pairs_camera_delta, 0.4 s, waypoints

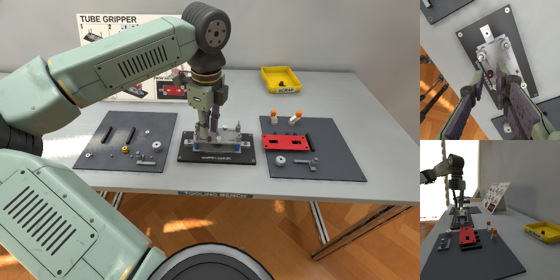R -8 -31 527, 0 68 73, 47 -65 60, 19. Base. Camera 1320, 0 -68 -73

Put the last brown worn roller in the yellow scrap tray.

position x=+0 y=+15 z=+16 grip=-2
